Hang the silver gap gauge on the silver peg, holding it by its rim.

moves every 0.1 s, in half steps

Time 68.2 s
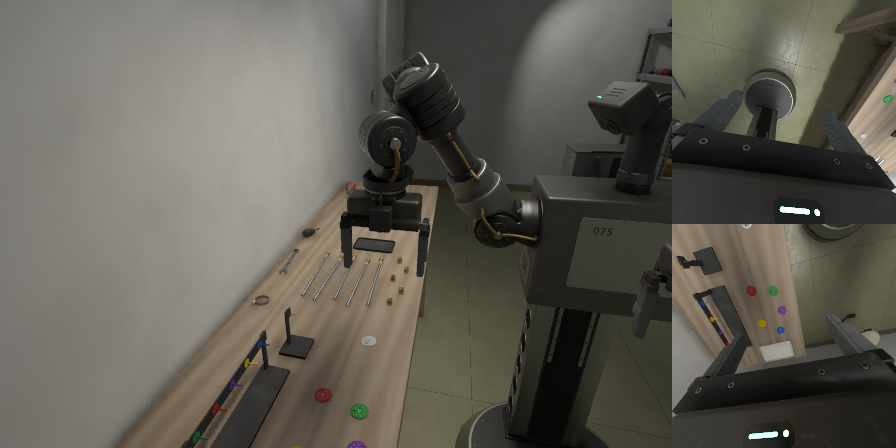C524 R515584393500600500596500471110e536517454 L613593355500600500404500529110e677518380

hold
R500498500 L500498500
R500492500e500492500 L500492500e500492500
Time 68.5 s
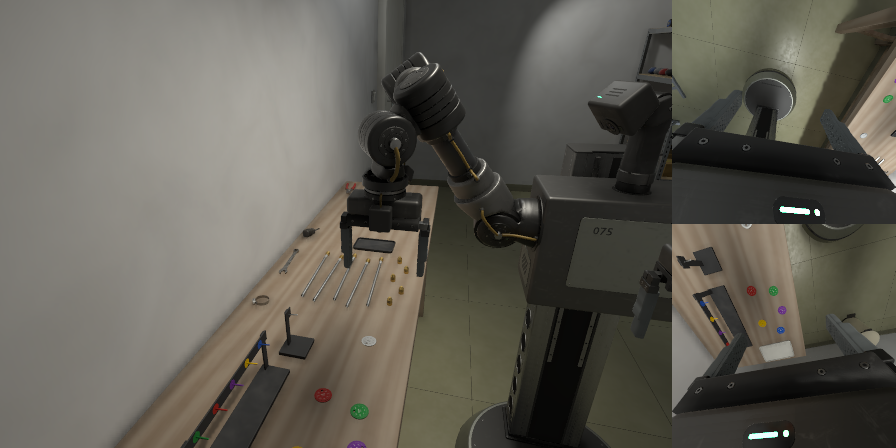C524 R515584393500600500596500471110e536517454 L613593355500600500404500529110e677518380

R500482500e500482500 L500482500e500482500
R502474500e498474500 L502474500e502472500
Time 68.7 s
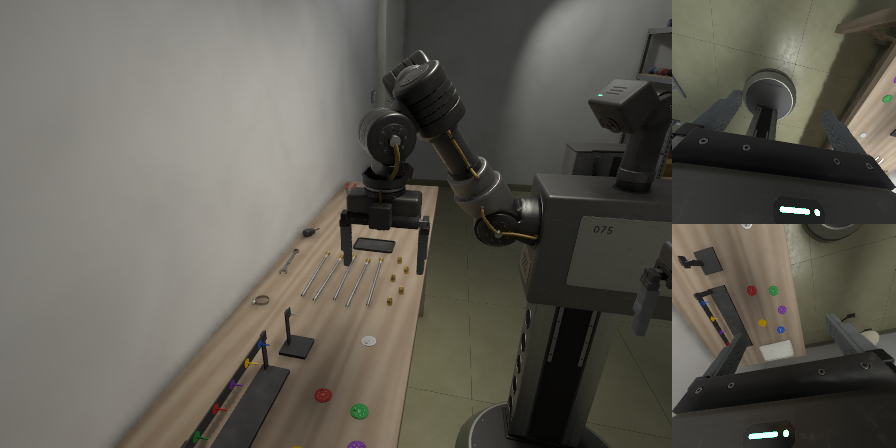C524 R514582393500600500596500471110e536515454 L613592355500600500404500529110e677517380

R502466502e498466500 L502466500e502466500
R500458502e500458500 L502458500e500460500
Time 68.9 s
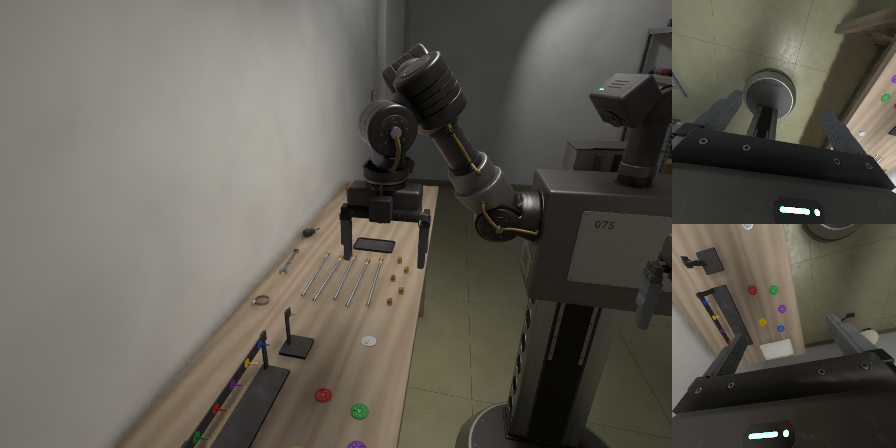C524 R515579393500600500596500471110e536512454 L614588355500600500404500529110e677514380

R500450500e504452499 L500450500e498454502
R500444500e507450496 L500444502e499452506
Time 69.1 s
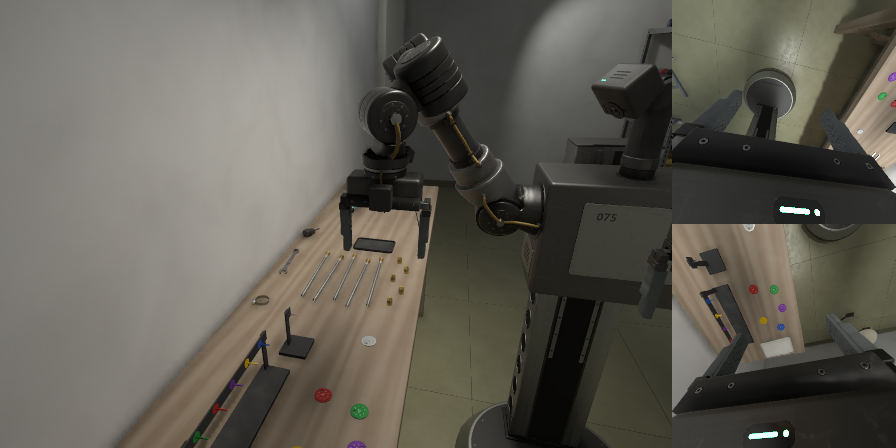C524 R515575393500600500596500471110e536508454 L614584355500600500404500529110e677509381

R500444500e507450496 L500444500e499452506
R500450500e502454500 L500450500e500454502
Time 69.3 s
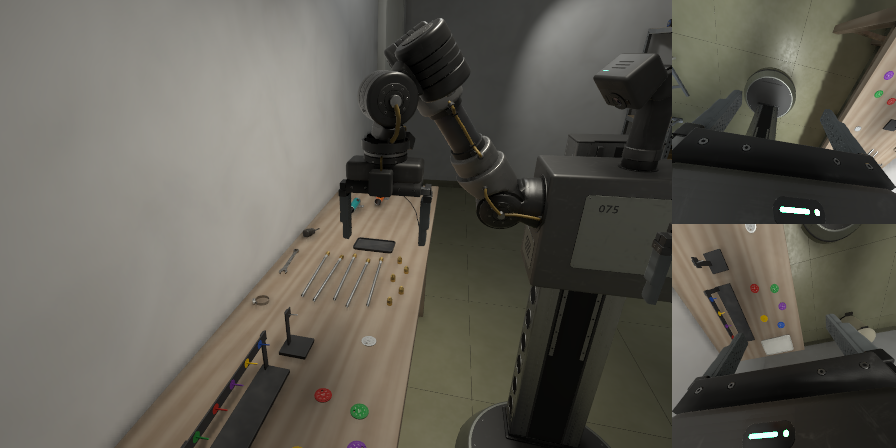C524 R515569393500600500596500471110e537503453 L614578355500600500404500529110e677504381

R502456500e498454500 L500456500e500454498
R500454500e500452500 L500454500e500452500
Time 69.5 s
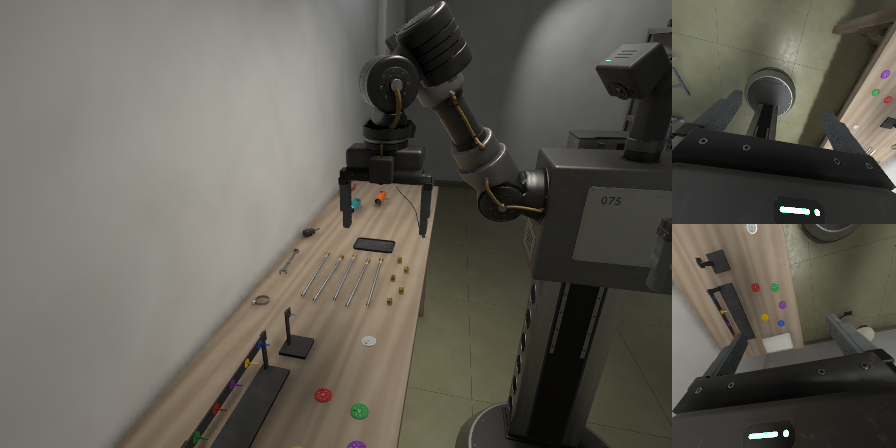C524 R515564393500600500596500471110e537498453 L614573355500600500404500529110e677500381

R500454500e498454500 L500456500e500454498
R500452500e500454500 L500454500e500454500
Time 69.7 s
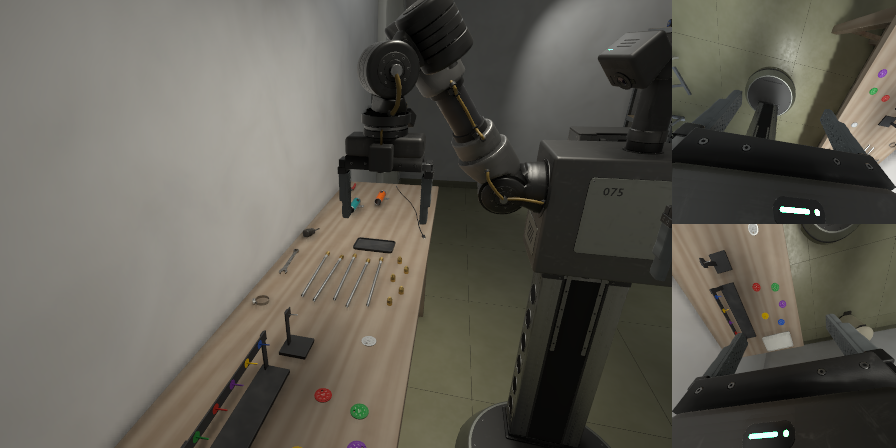C524 R514560393500600500596500471110e537493453 L613569355500600500404500529110e677495381

R502452500e500454500 L500452502e500454500
R500454500e500454500 L502452502e500452500
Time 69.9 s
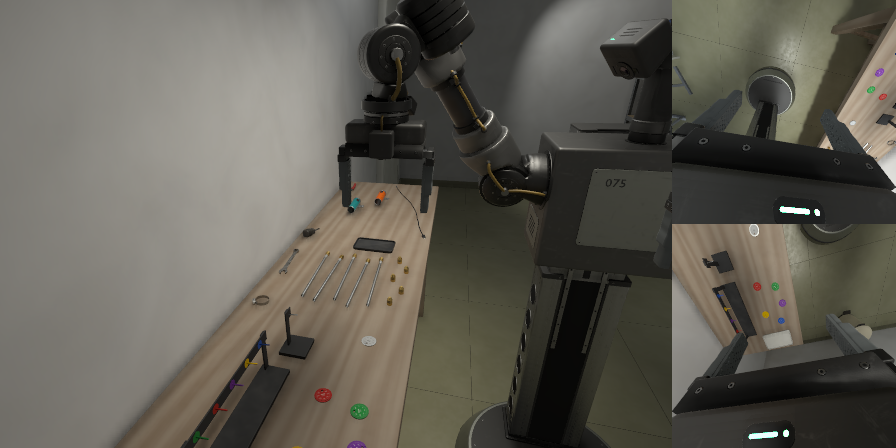C524 R515555393500600500596500471110e537489453 L613564355500600500404500529110e677491381

R500454500e500454500 L502454500e500454500
R500454500e500454500 L500456500e500454500
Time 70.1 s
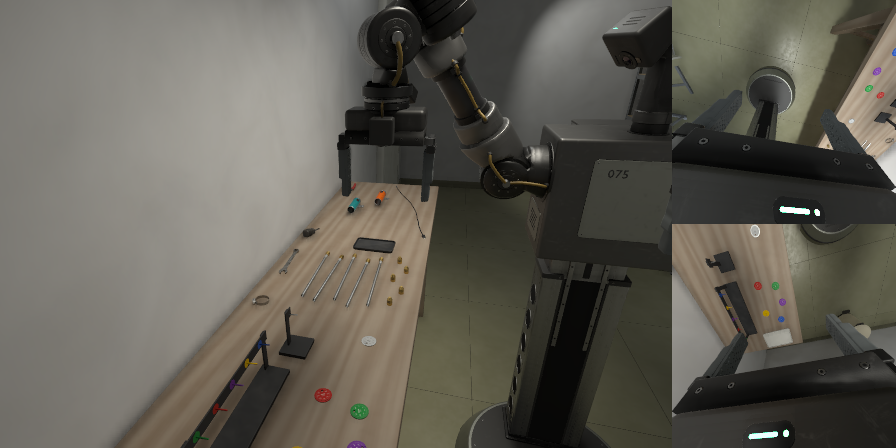C524 R515551393500600500596500471110e537484453 L614560355500600500404500529110e677486381

R502454500e500454500 L500456500e500454500
R502454500e500454500 L500452500e500454500
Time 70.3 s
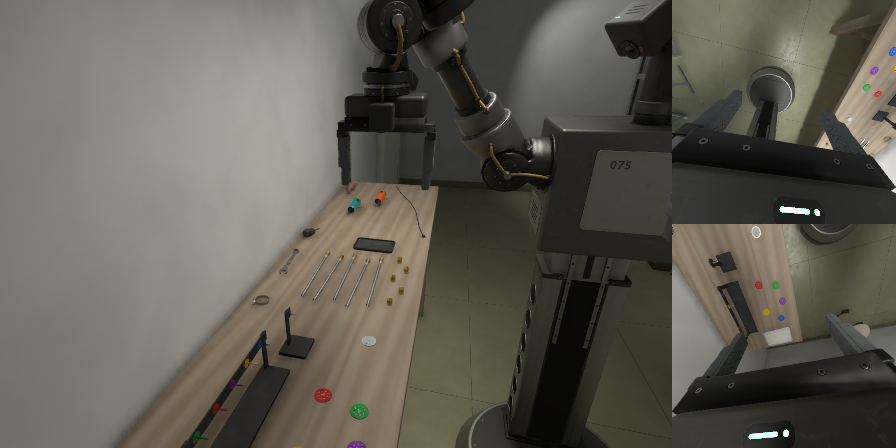C524 R515546393500600500596500471110e537480453 L613555355500600500404500529110e677482381

R500454502e500454500 L500452500e500454500
R500454502e498456500 L500456500e500456500
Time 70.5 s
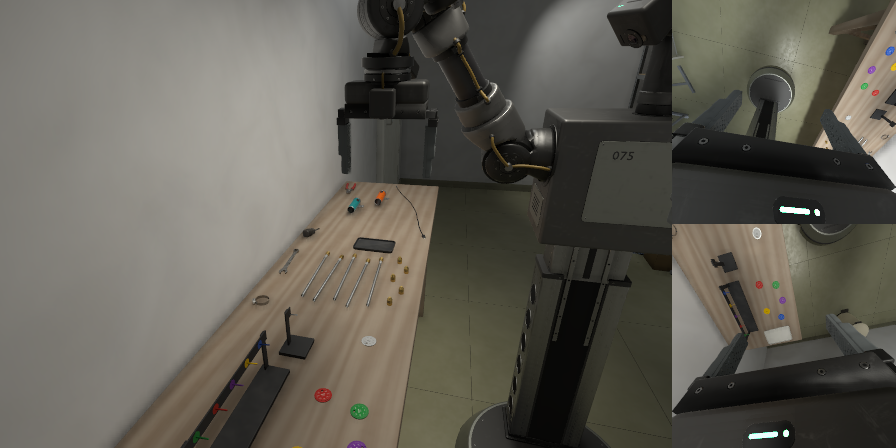C524 R515542393500600500596500471110e537475453 L613550355500600500404500529110e677477381

R500456500e498456500 L502458500e500456498
R500454500e500454500 L502454500e500454500
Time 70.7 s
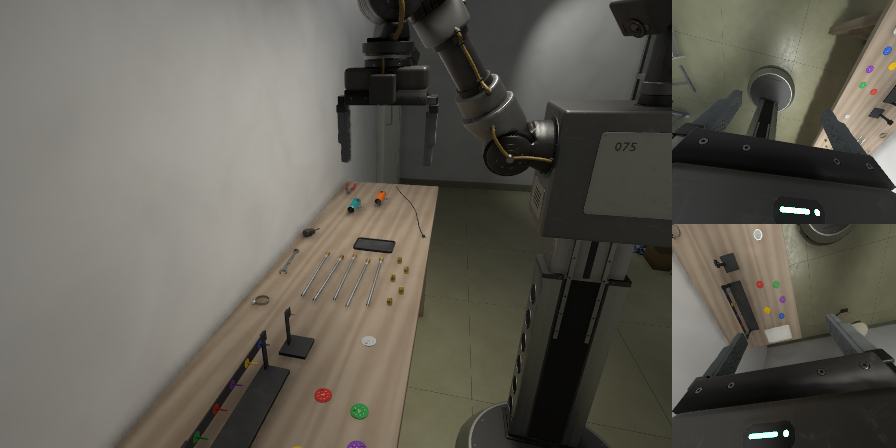C524 R515537393500600500596500471110e537471453 L614547355500600500404500529110e677473381

R500456500e500454500 L500454500e500454500
R502454500e500454500 L500454500e500454500
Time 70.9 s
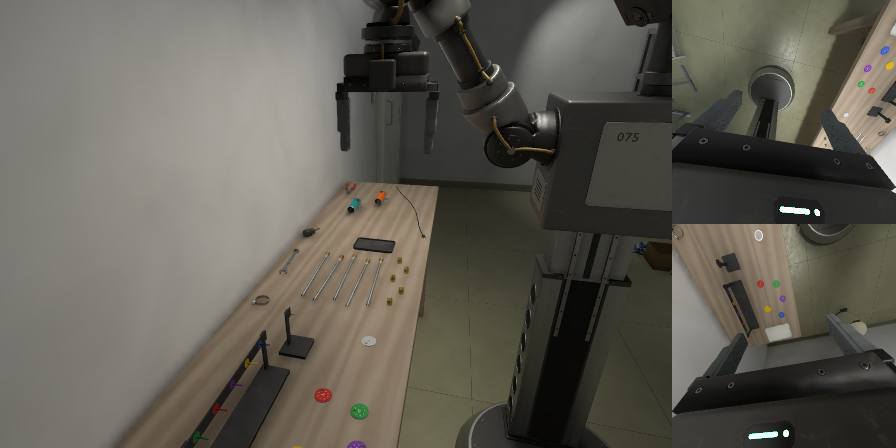C524 R514533393500600500596500471110e537467453 L613542355500600500404500529110e677468381

R502452500e500454500 L500454502e500454500
R500454500e500454500 L500454502e500454500
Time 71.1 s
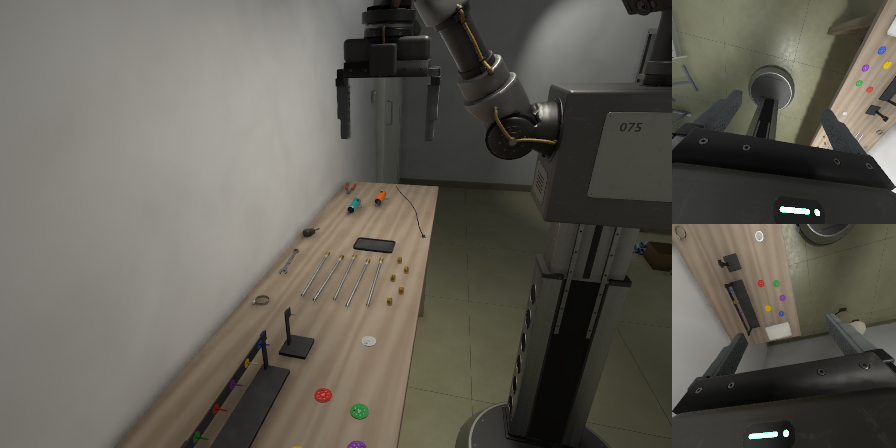C524 R515528393500600500596500471110e537462453 L613537355500600500404500529110e677464381

R500456500e500454500 L502454500e500454500
R500454500e500454500 L500452500e500454500
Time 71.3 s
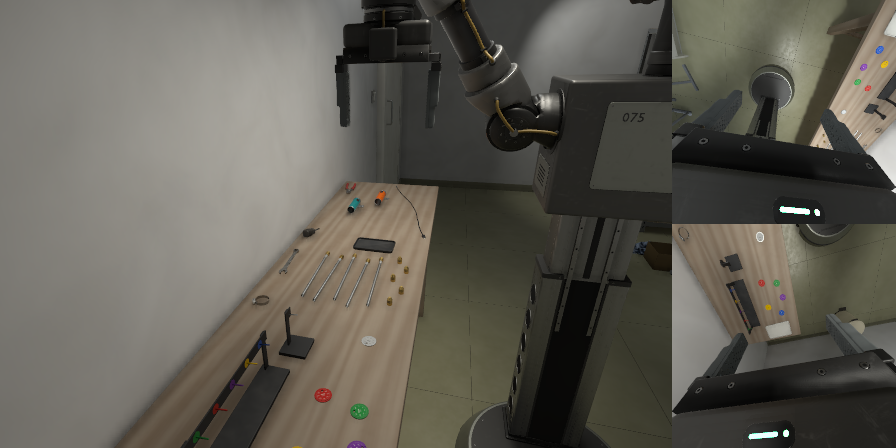C524 R515524393500600500596500471110e537457453 L613533355500600500404500529110e677459381

R502452500e500454500 L500454500e500454500
R502454500e500454500 L500456500e500454498
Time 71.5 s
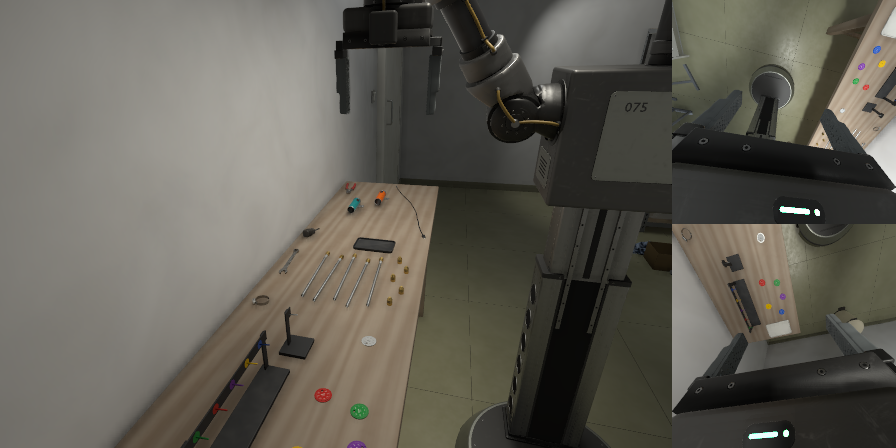C524 R515519393500600500596500471110e537453453 L613528355500600500404500529110e677455381

R500452500e500452500 L502454500e500452500
R500454502e498454500 L502454500e500454500
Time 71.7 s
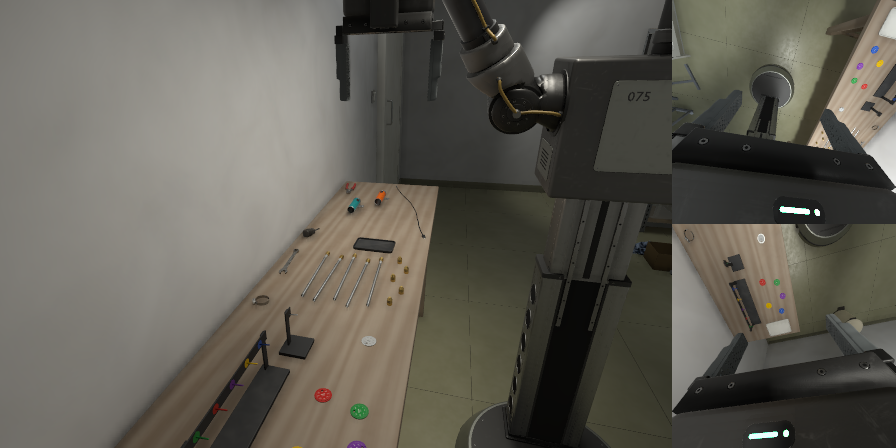C524 R515515393500600500596500471110e537448453 L613524355500600500404500529110e677450381

R500454502e498456500 L500454500e500454500
R500460500e496458503 L500460500e501456496
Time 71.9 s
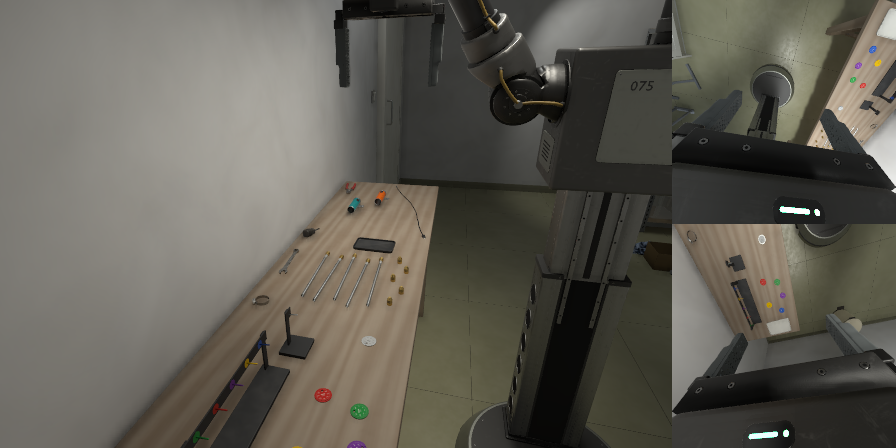C524 R515510393500600500596500471110e537444453 L614520355500600500404500529110e677446381

R500468500e493460504 L500468500e500460492
R500478500e492472502 L500476500e501470494
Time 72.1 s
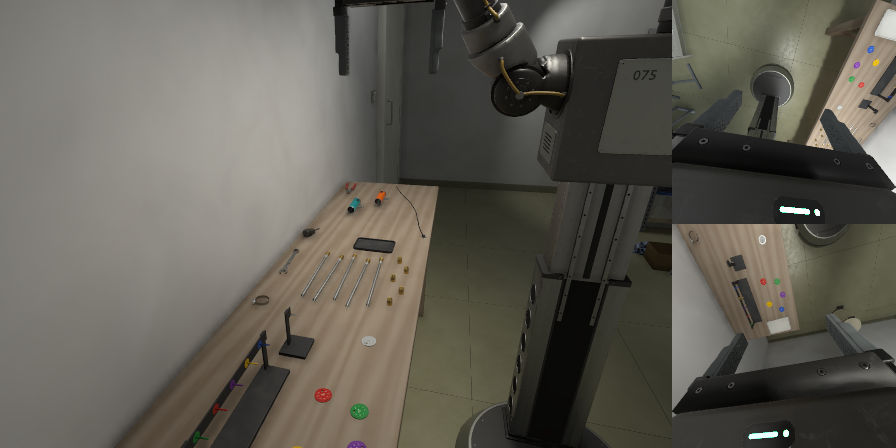C524 R515507393500600500596500471110e536440453 L613516355500600500404500529110e677442381

R502486500e496484501 L500486500e502484498
hold
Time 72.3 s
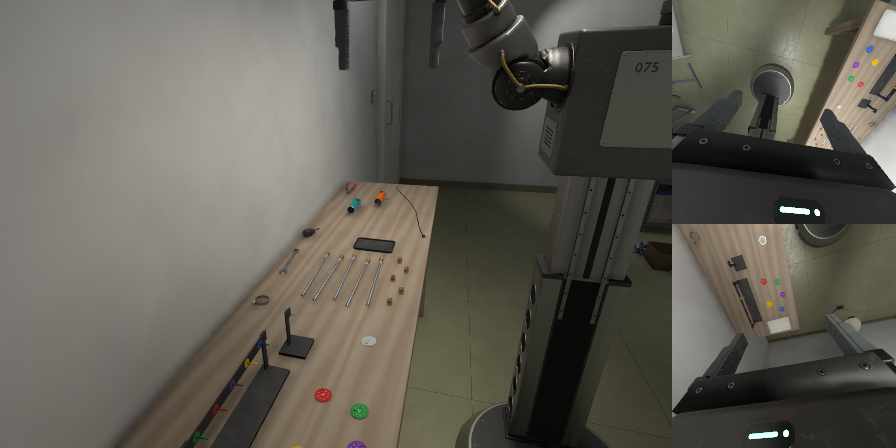C524 R515506393500600500596500471110e535438454 L613515355500600500404500529110e677440380

hold
R500498500
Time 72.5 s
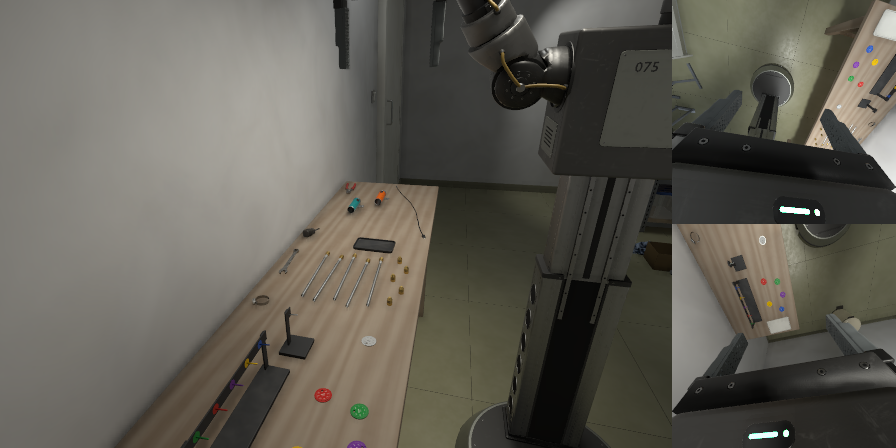C524 R515505393500600500596500471110e535438454 L613515355500600500404500529110e677440380

hold
hold
R502510508500494500500
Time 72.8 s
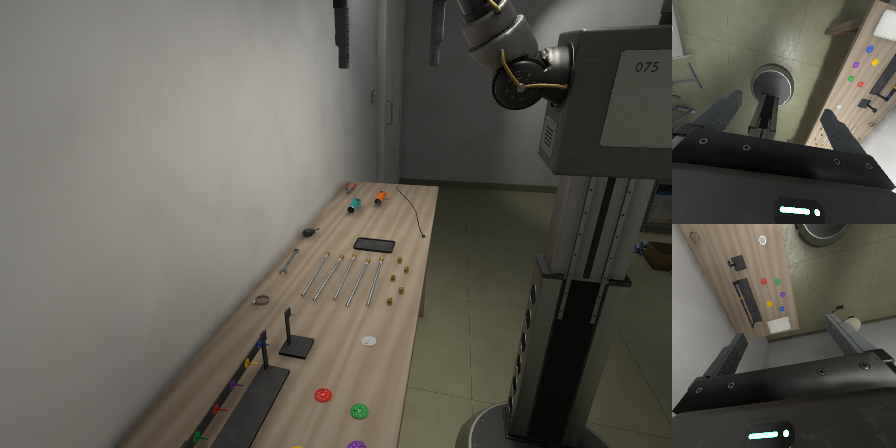C524 R515505393500600500596500471110e535438454 L613515355500600500404500529110e677440380

R501524516500486500500
R499542527500476500500
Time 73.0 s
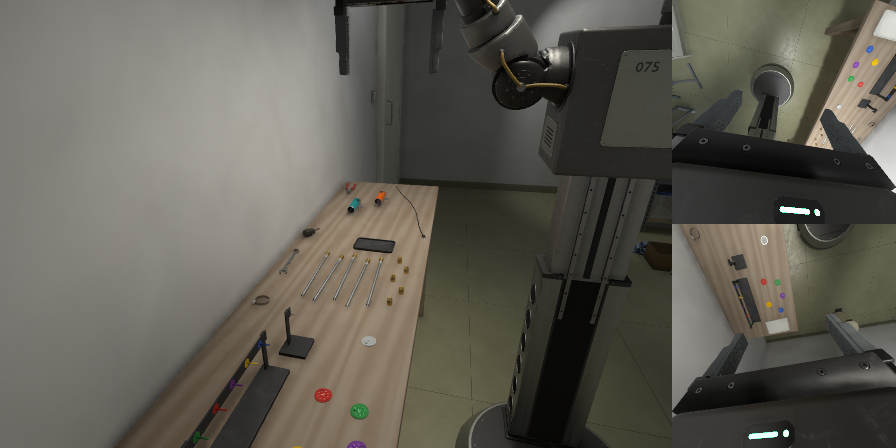C524 R515508395500600500597500476110e534439455 L614515355500600500404500529110e677440380

R497556535500468500496
R499568543500462500500
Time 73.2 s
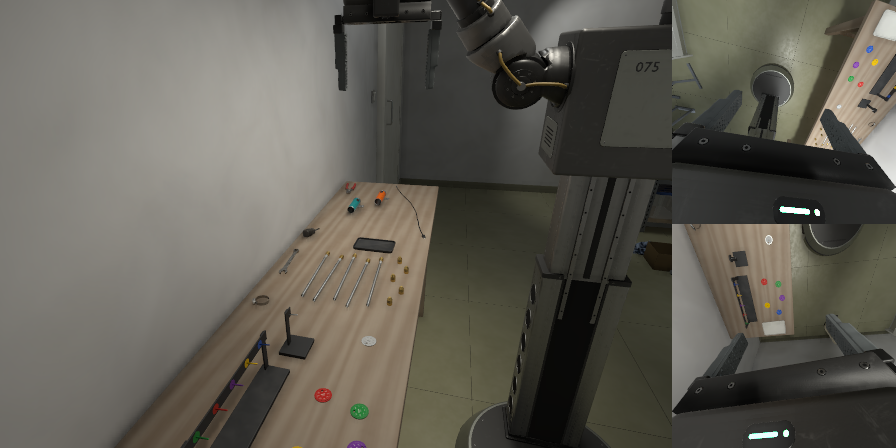C524 R514514398500600500599500488108e531441459 L613514355500600500404500529110e677440380

R499572545500460500493
R501576545500460500500
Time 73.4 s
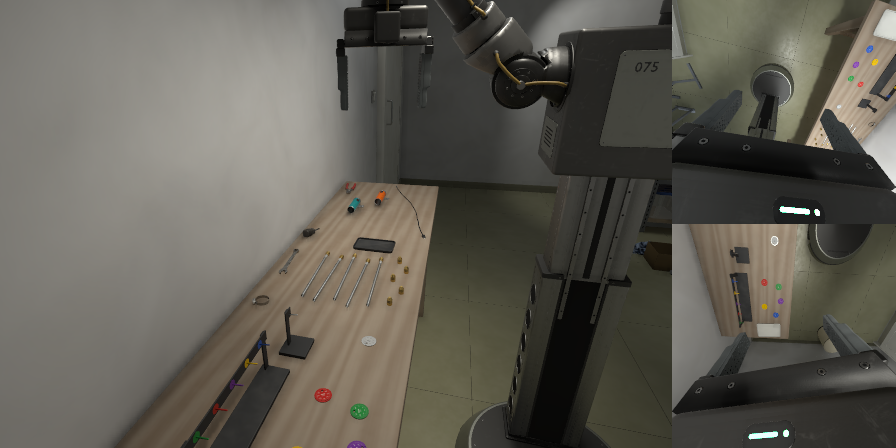C524 R514522403500600500600500502103e526445464 L613514355500600500404500529110e677440380

R501578545500460500495
R501582545500460500500
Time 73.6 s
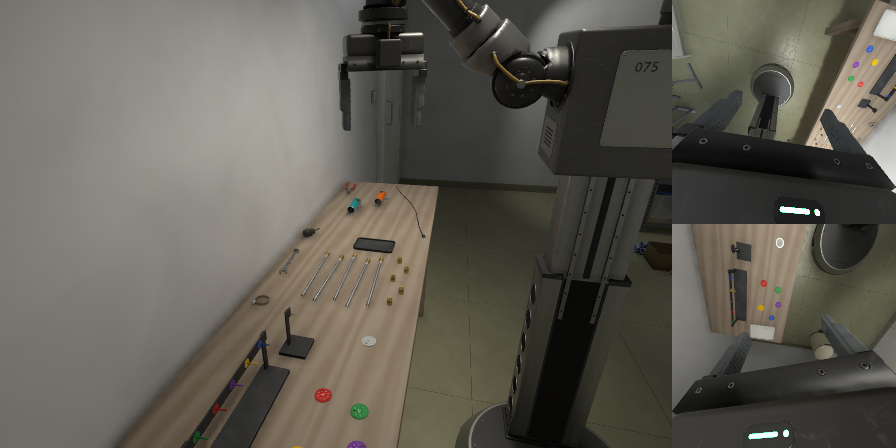C524 R514530407500600500599500515098e522449468 L613514355500600500404500529110e677440380

R501582545500460500495e467542540
R499584545500460500500e469544535
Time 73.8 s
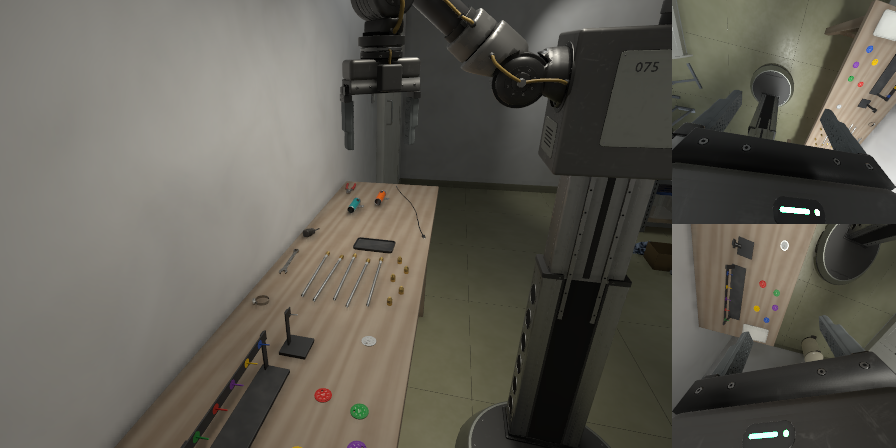C524 R514538412500600500596500529093e518454472 L613515355500600500404500529110e677440380

R500586547500460500495e468548533
R501586545500460500500e463558530
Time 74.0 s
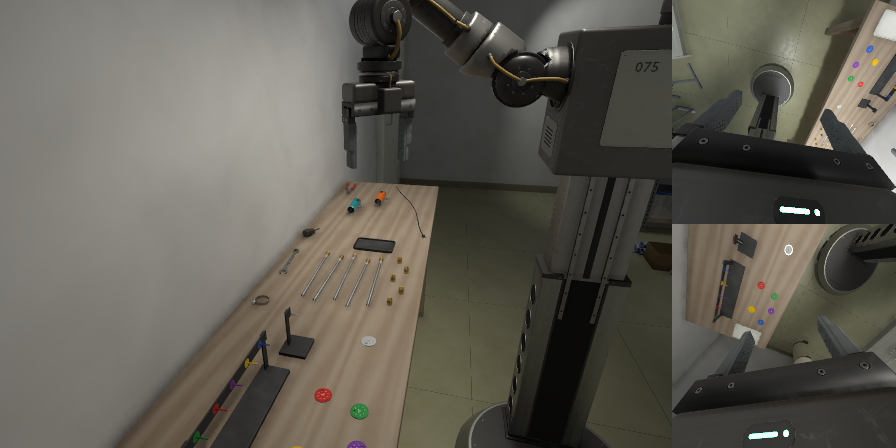C524 R514547416500600500591500542088e515459475 L613514355500600500404500529110e677440380

R501588543500458500494e463562528
R500588541500460500500
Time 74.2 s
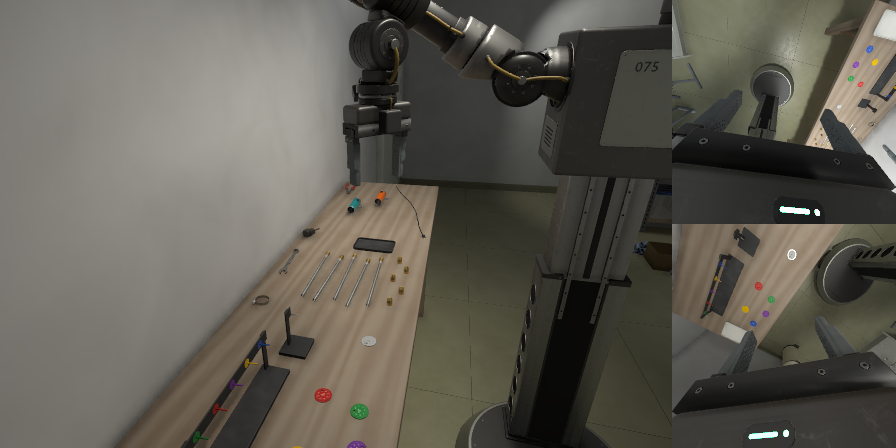C524 R514555420500600500584500554082e512465478 L613514355500600500404500529110e677440380

R501592543500460500495
R501594543500460500500
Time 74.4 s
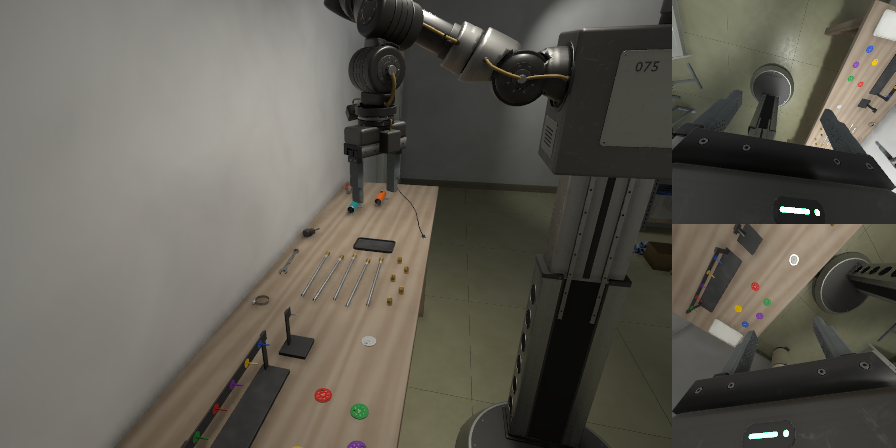C524 R514565424500600500576500565077e508472481 L613514355500600500404500529110e677440380

R500594541500460500495
R500592539500460502500
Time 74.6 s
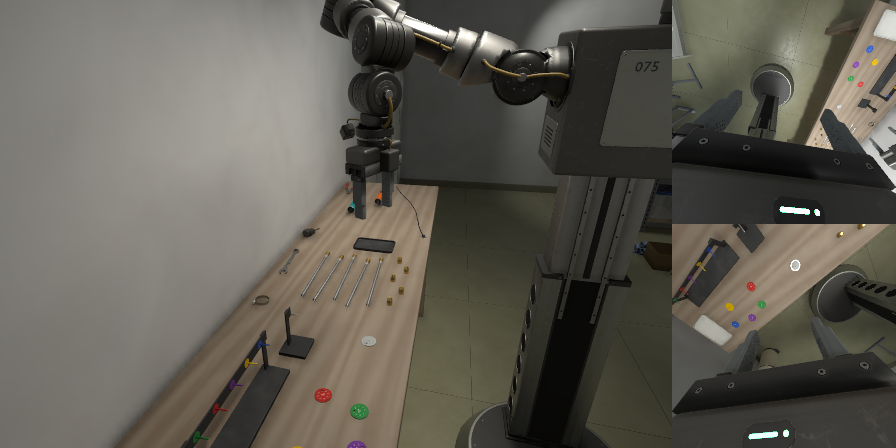C524 R514574428501600500566500575072e505479484 L613514355500600500404500529110e677440380

R500594539500460502495
R500594537500460502500
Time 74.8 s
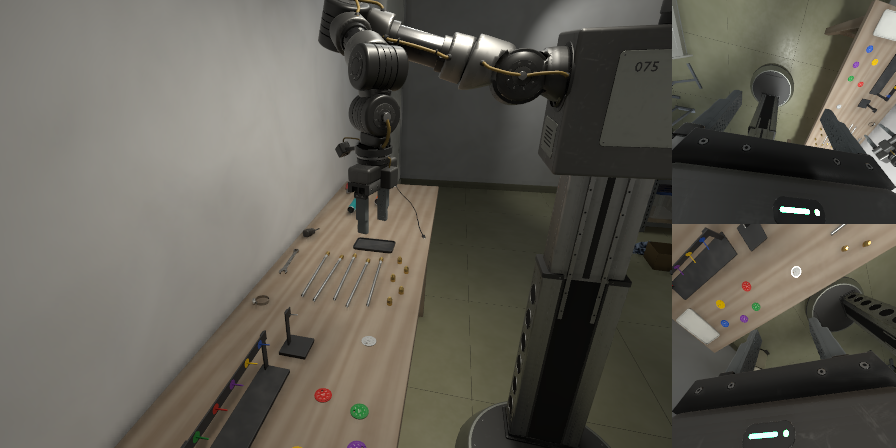C524 R514583432500600500555500583067e503486485 L613514355500600500404500529110e677440380

R501596535500460500496
R501596535500460500500
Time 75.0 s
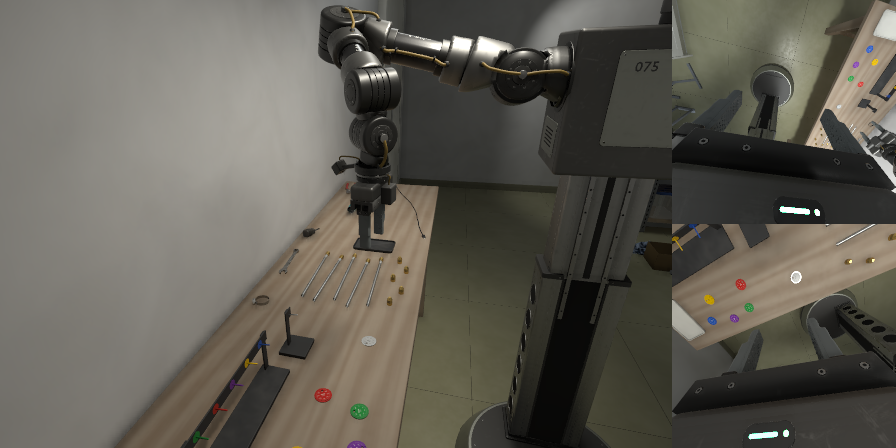C524 R514593435500600500543500590063e502491486 L613514355500600500404500529110e677440380

R501596533500460500497
R498594531500460502500
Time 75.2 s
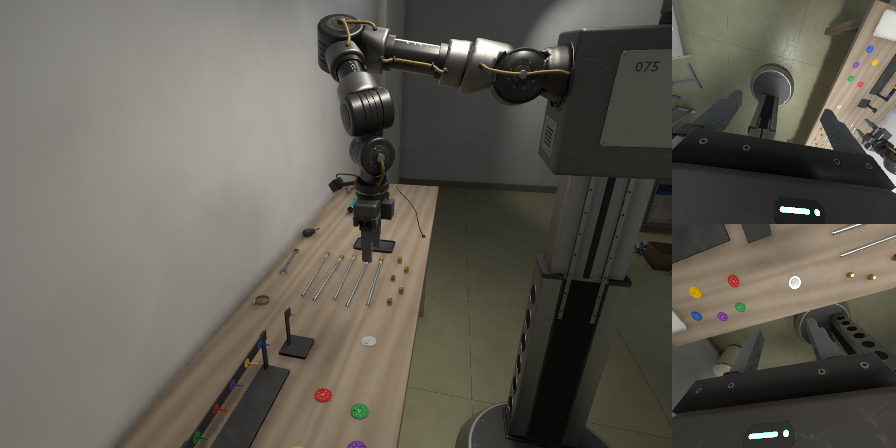C524 R514602438501600500531500595060e501496486 L613514355500600500404500529110e677440380

R500596529500460502500
R500596529500460502500
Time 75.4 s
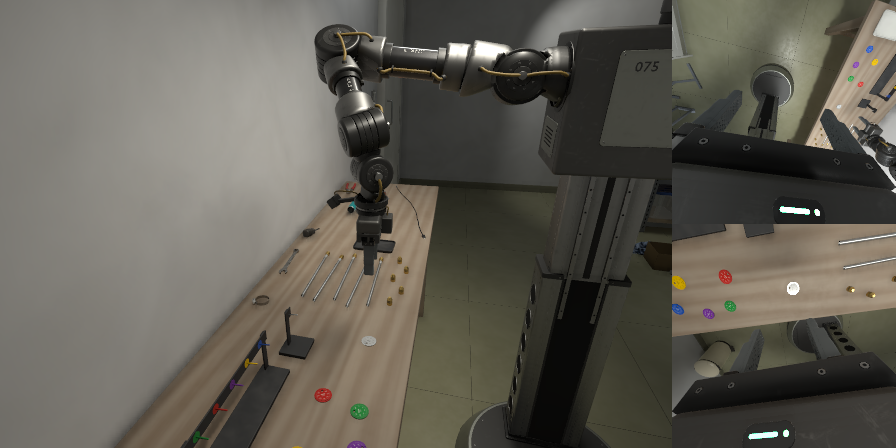C524 R514612441500600500517500599060e500501486 L613514355500600500404500529110e677440380

R501596524500460500500
R501594522500460500500
